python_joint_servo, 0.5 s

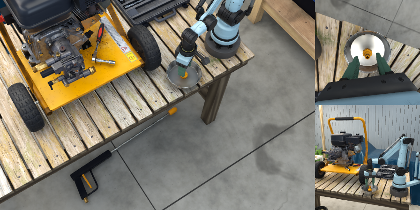R joints -57 -6 134 0 90 72, 140 214 72, 0 0 -100, 27 96 0, 50. Camera 100 1165 1459, 7 -48 -88, -98 -21 3
arm.servo_j([-0.990, -0.100, 2.332, 0.003, 1.573, 1.264])
arm.gripper.move(0.050)

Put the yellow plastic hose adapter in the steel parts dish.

arm.servo_j([-0.990, -0.311, 1.947, 0.003, 1.573, 1.265])
